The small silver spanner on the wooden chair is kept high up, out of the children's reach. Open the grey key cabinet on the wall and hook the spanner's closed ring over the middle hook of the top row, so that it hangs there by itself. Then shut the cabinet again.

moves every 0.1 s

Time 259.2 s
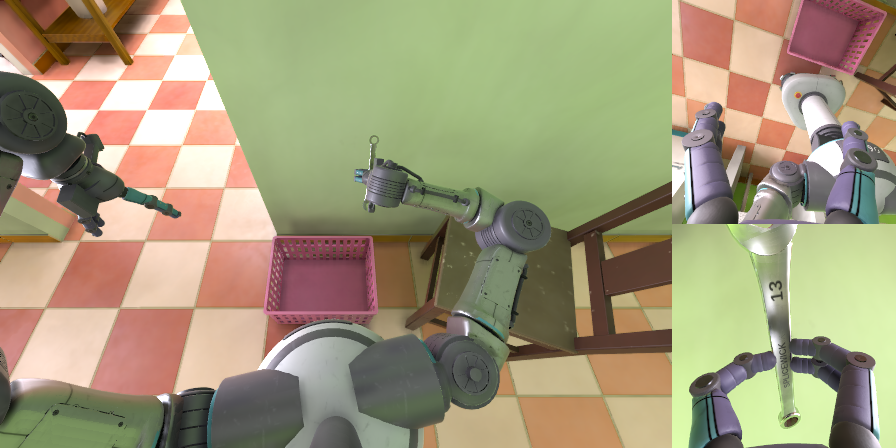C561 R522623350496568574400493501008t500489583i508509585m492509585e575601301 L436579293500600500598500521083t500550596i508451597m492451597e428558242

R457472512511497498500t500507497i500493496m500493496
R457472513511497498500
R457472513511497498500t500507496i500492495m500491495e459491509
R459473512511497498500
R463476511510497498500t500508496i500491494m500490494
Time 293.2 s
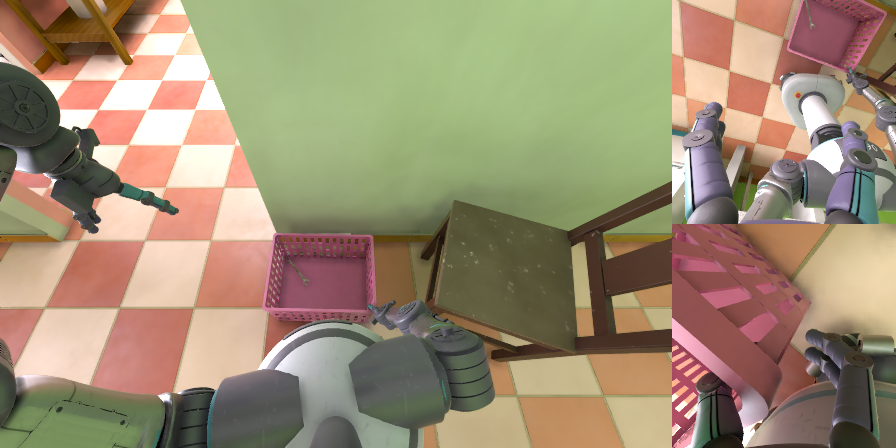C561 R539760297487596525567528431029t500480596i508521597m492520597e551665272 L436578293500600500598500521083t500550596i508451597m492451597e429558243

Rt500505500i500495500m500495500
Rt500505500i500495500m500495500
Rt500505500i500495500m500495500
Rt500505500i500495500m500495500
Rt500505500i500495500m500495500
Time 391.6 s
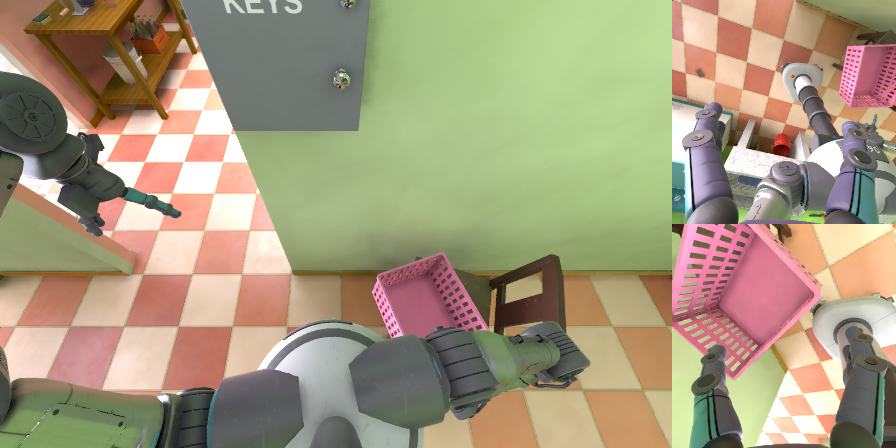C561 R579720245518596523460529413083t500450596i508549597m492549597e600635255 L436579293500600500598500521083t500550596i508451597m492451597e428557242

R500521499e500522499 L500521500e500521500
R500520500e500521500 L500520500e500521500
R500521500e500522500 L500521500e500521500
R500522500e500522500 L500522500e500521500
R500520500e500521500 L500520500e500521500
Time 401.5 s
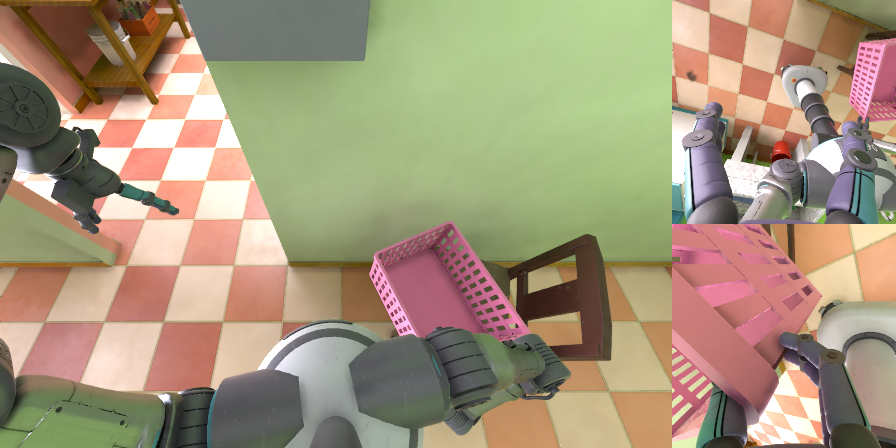C561 R577726245515590540472543414000t500493594i508502596m492504597e596644251 L436578293500600500598500521083t500550596i508451597m492451597e428558243

R490499509503490498500
R488499511503489499500
R488499512503489499500
R488499512503488499500
R487498512503488500500
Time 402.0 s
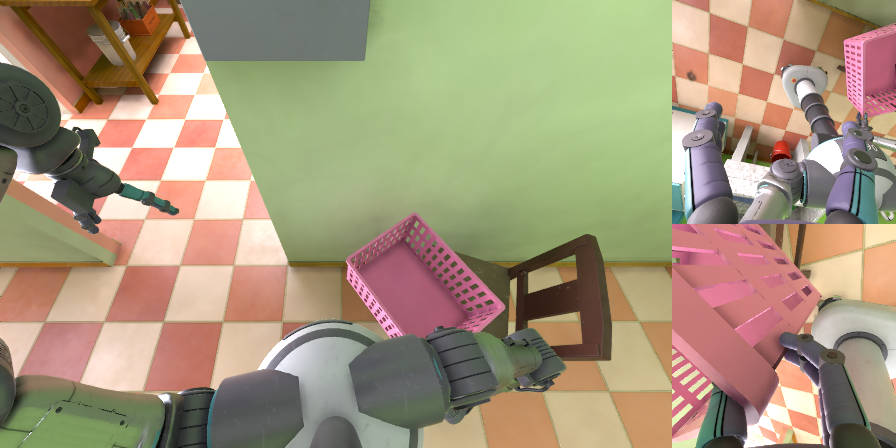C561 R570726251507591542490542410000t500493594i508502596m492505597e595644254 L436578293500600500598500521083t500550596i508451597m492451597e429558243

R487498513503488500500
R487499513503488500500
R488499514503489500500
R487498514503489500500
R487498515503488500500
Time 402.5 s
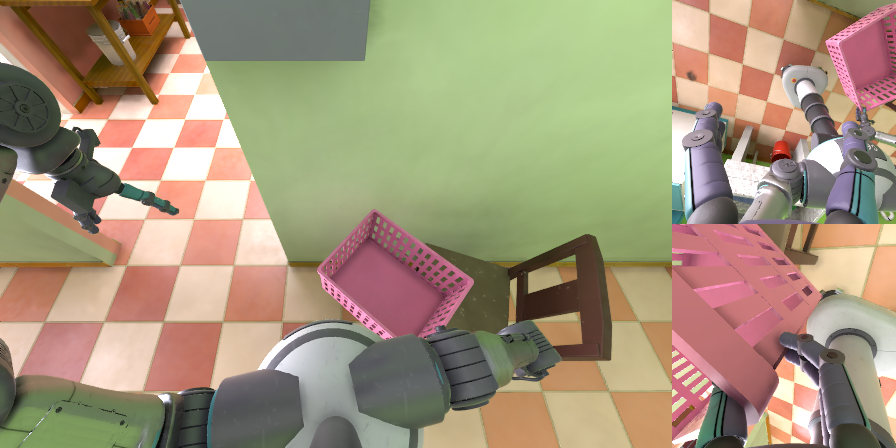C561 R564726258498591541510541409000t500493594i508502596m492505597e595644258 L436578293500600500598500521083t500550596i508451597m492451597e429558243

R487499516503488500500
R487499517503488500500
R486498517503488501500e499499506
R486498518503489501500e499499506
R486498519503489501500e498500508
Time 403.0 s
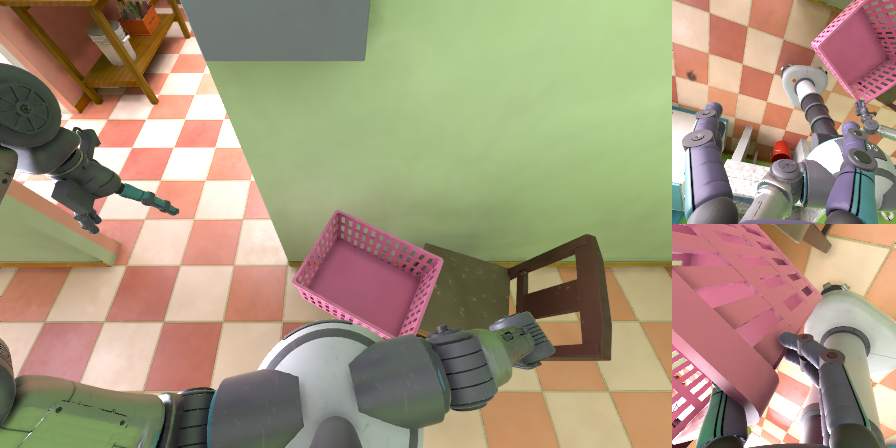C561 R556726267490591539530540414000t500493594i508502596m492505597e594644262 L436578293500600500598500521083t500550596i508451597m492451597e429558243

R486498519502488501500e497500509
R485499520502488501500e497500510
R485499522503489501500e496501511
R485498522503489501500e495500511
R485498522502488502500e495499512
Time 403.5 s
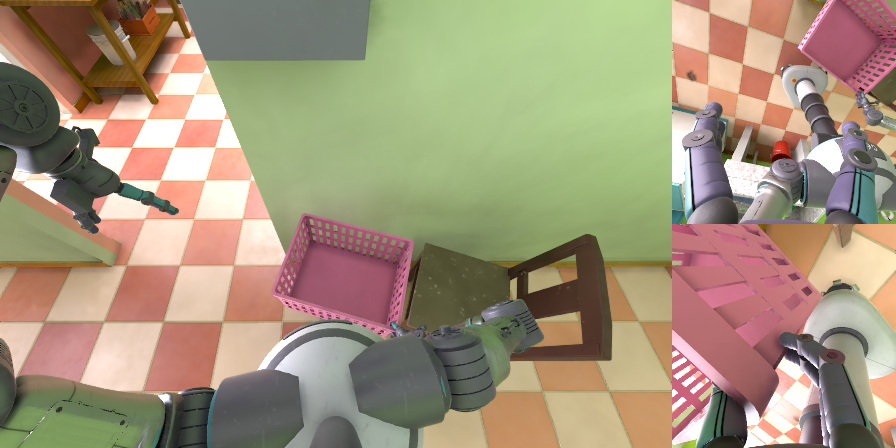C561 R549726278483592535548539422000t500493594i508502596m492505597e591644269 L436578293500600500598500521083t500550596i508451597m492451597e429558243

R485498522502488502500e494500512
R485500523502488502500e492501513
R486503523502489502500e490502513
R487510521502490502500e486507512
R489518519502492502500e483512508
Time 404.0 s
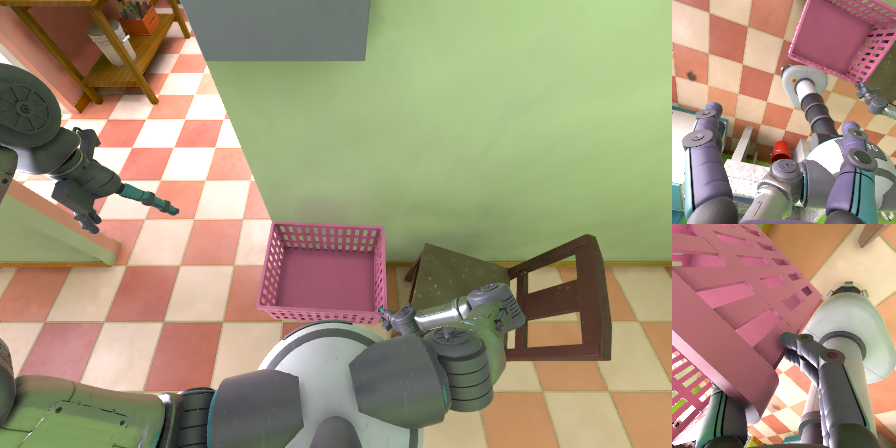C561 R541729290476592530564538433000t500493594i508502596m492505597e585645278 L436578293500600500598500521083t500550596i508451597m492451597e429558243

R493524513502495502500e482516502
R496525508e484518496
R498524505e486518493 L500500499
R499521504e487516491
R499517503e489514491
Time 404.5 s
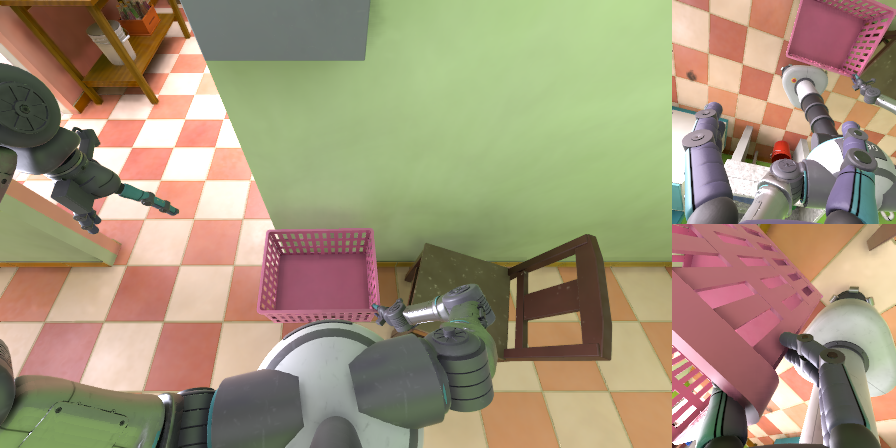C561 R539743295475593528567538436000t500493594i508503596m492505597e575654278 L436578293500600500598500521083t500550596i508451597m492451597e429558243

R499514502e491512490
R499510502e493510491
R499507502e495508492
R498503501e499505493
Re502503494
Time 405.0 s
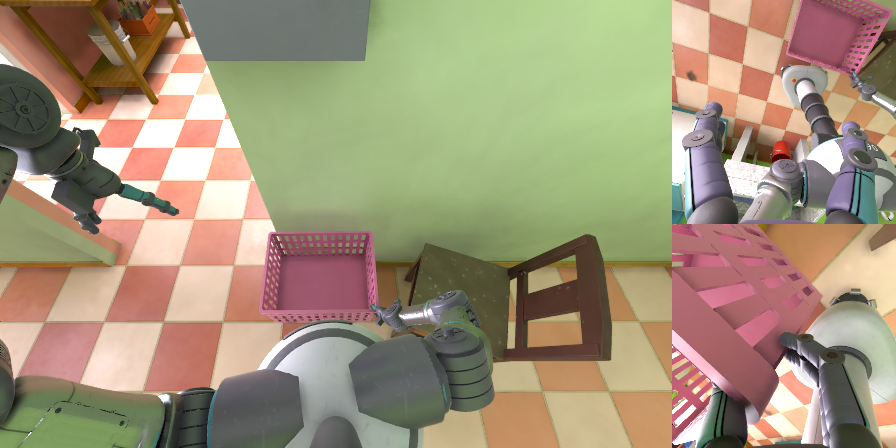C561 R539749296475593528567538436000t500493594i508503596m492505597e570658277 L436578293500600500598500521083t500550596i508451597m492451597e429558243

R499497500e504501495
Re504501495
R499497500501500503500e505502495
Re505502495
Re504501495
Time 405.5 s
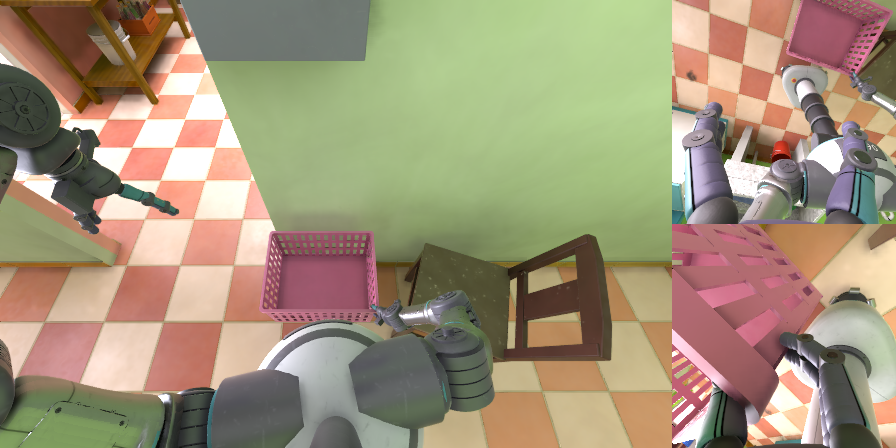C561 R539749296475593528567537436000t500493594i508503596m492505597e570658277 L436578293500600500598500521083t500550596i508451597m492451597e429558243

Re503501495
Re503502495
Re504502495
R498497500502500504500
hold
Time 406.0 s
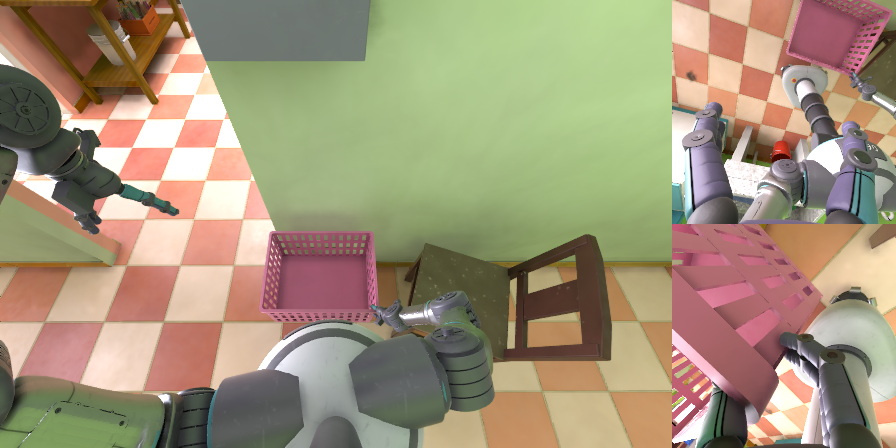C561 R539749296474593528567538436000t500493594i508503596m492505597e570658276 L436578293500600500598500521083t500550596i508451597m492451597e428558243

R499498501502500503500
R499499501 L500502500
R499502500e501503503 L500505500e500505500
R498506500e502507503 L500508499e500510500
R498510500e504513498 L500512499e501514500
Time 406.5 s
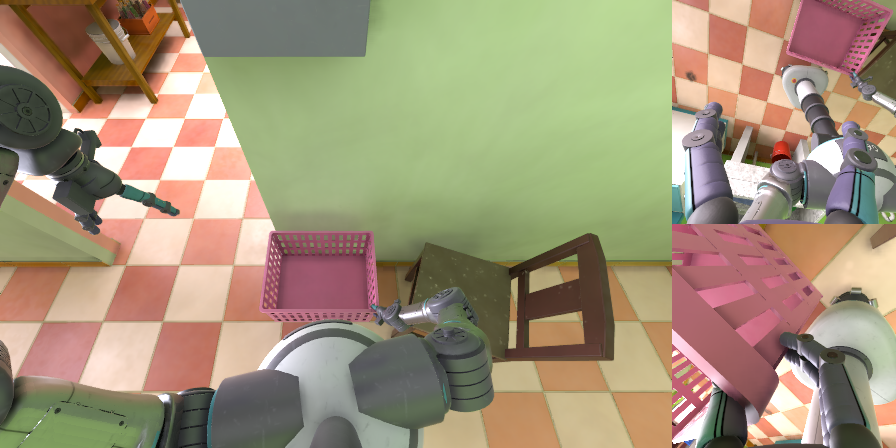C561 R539749296474592528567538436000t500493594i508503596m492505597e569657278 L436578293500600500598500521083t500550596i508451597m492451597e428558243

R498513499e505516496 L500515500e500516500
R499516499e505519495 L500518500e500519500
R499519500e503522494 L500522499e499520499
R499522500e501524493 L500525499e498521498
R498522500e500524493 L500524499e498521499
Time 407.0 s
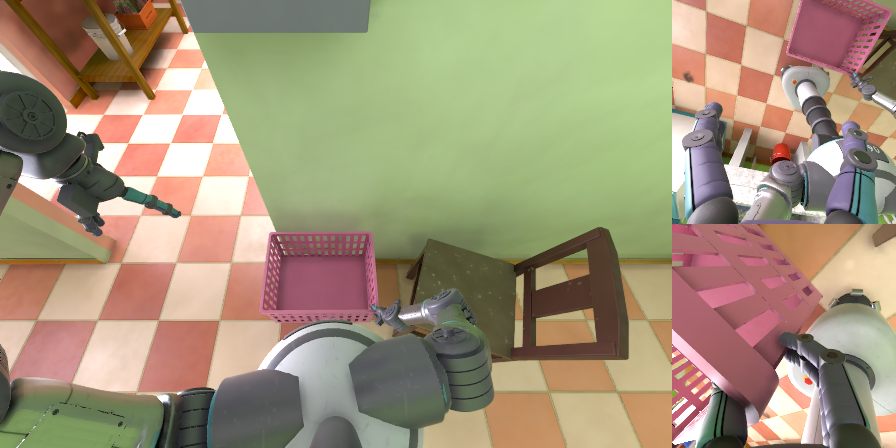C561 R539751296474593528567538436000t500493594i508503596m492505597e568657277 L436579293500600500598500521083t500550596i508451597m492451597e428558243

R498519500e503522495 L500521500e500521500
R498518500e504521496 L500521500e500521500
R499518500e505521496 L500521500e500521500
R499518500e505521496 L500520499e500521500
R498518499e505521496 L500520499e500521500
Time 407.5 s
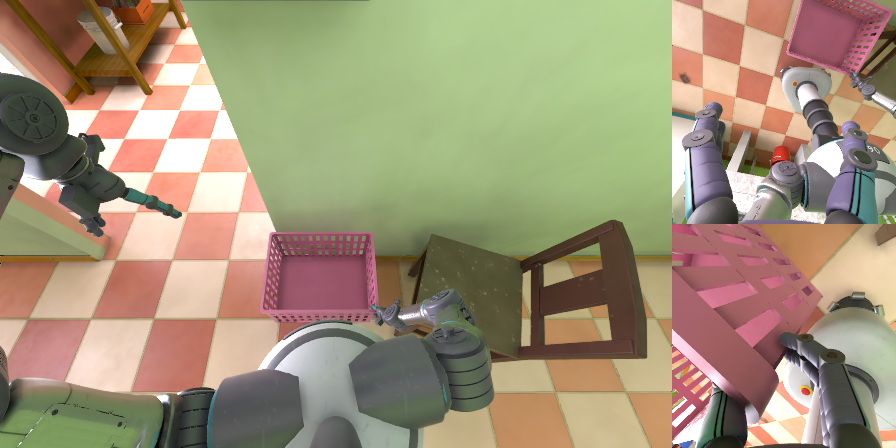C561 R539751296474593528567538436000t500493594i508503596m492505597e567658277 L436580293500600500598500521083t500550596i508451597m492451597e428558242

R498517499e506520497 L500519500e501521500
R498517500e506521496 L500520500e501521500
R499519500e505522494 L500522500e500521500
R499518499e505521495 L500521499e499521500
R498517499e506520497 L500519499e500521500
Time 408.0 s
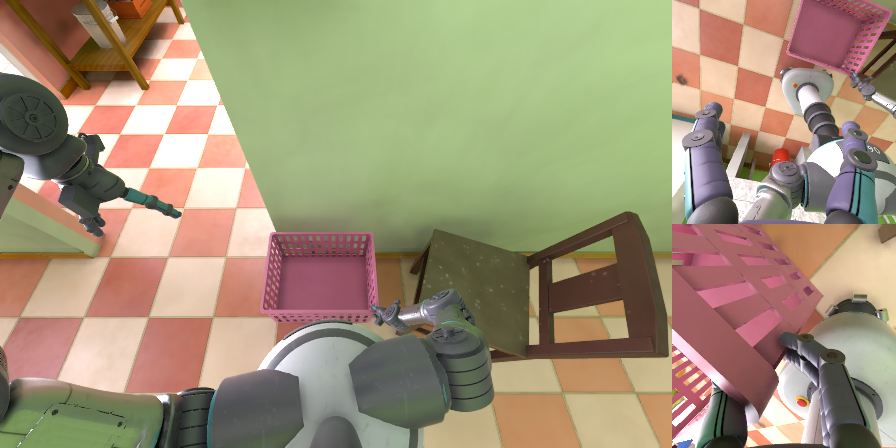C561 R539751296474593528567538436000t500493594i508503596m492505597e567658277 L436580293500600500598500521083t500550596i508451597m492451597e428558242

R498518500e505521496 L500521500e500521500
R499518500e505521495 L500521500e500521500
R499517500e505520496 L500520499e500520500
R498516500e506520497 L500519499e500520500
R498518499e505522495 L500520500e500521500
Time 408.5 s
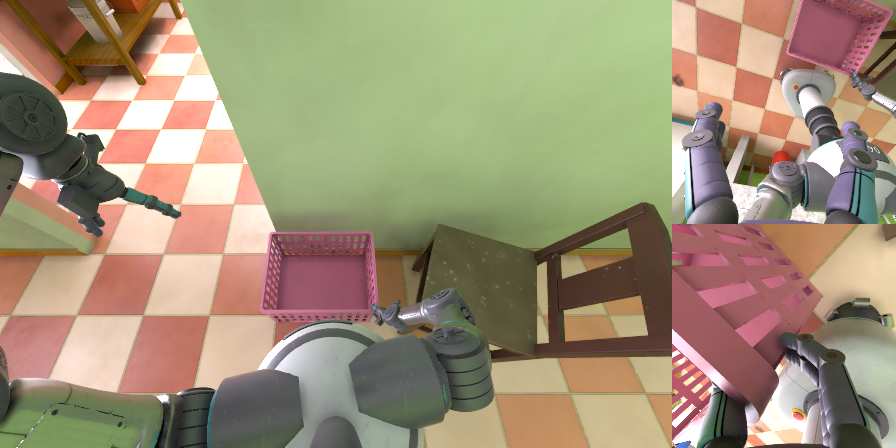C561 R539751296474593528567538436000t500493594i508503596m492505597e567657278 L436579293500600500598500521083t500550596i508451597m492451597e428558242

R498518500e505522495 L500520500e500521500
R498519500e505522494 L500521500e500521500
R499518500e506521495 L500521499e500521500
R499518499e506521496 L500521499e500521500
R498518500e505521496 L500521500e500521500
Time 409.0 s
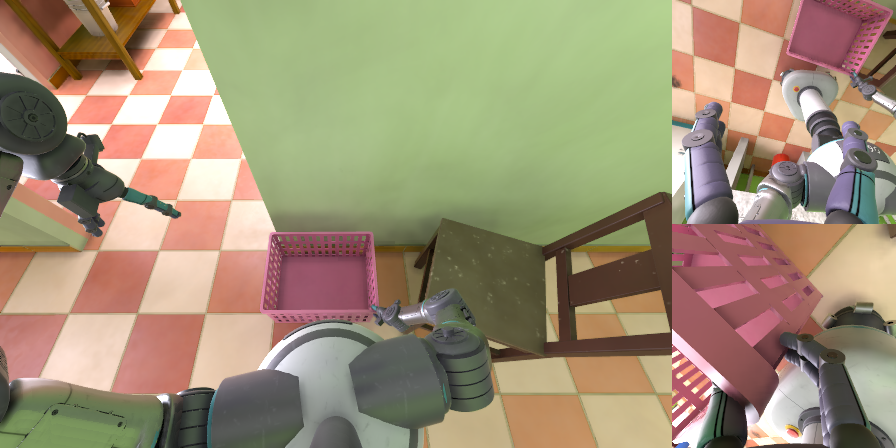C561 R539751296474593528567538436000t500493594i508503596m492505597e568657278 L436580293500600500598500521083t500550596i508451597m492451597e428558242

R498518500e504522495 L500521500e500521500
R498518499e504521495 L501521500e500520500
R498518499e504521496 L501520499e500520500
R498517500e505520497 L500519499e500521500
R499517500e506520496 L500520500e500521500
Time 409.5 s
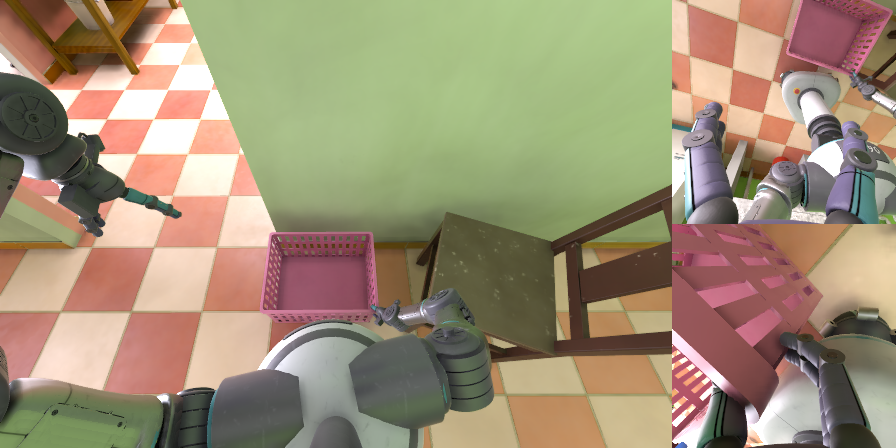C561 R539751296474593528567538436000t500493594i508503596m492505597e567658278 L436580293500600500598500521083t500550596i508451597m492451597e428558242

R499517500e506521496 L500520500e500520500
R498518500e505521495 L500520500e500520500
R498518500e505521495 L500520499e500520500
R498517499e506520496 L500520499e500521500
R499516499e507520497 L500519500e501521501
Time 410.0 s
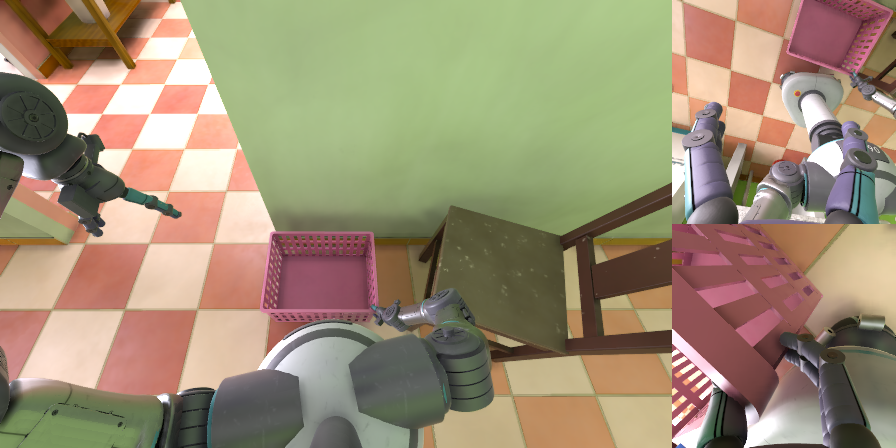C561 R539751296474593528567538436000t500493594i508503596m492505597e567657278 L436579293500600500598500521083t500550596i508451597m492451597e428557242

R498514500e509518498 L500517500e502520502
R498511500e510516497 L500514500e502519502
R498508500e509513495 L500510499e501514501
R499504501e505509494 L500507499e500508500
Re503505494 Le500503500
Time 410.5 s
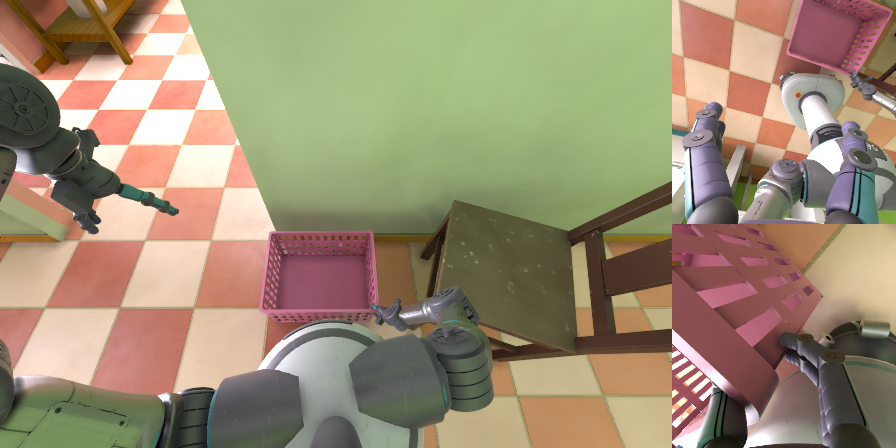C561 R539749296474593528567538436000t500493594i508503596m492505597e569657278 L436578293500600500598500521083t500550596i508451597m492451597e428558243

R498498500e504503494 L500501500
Re504503494
Re503502495
Re503502495
hold
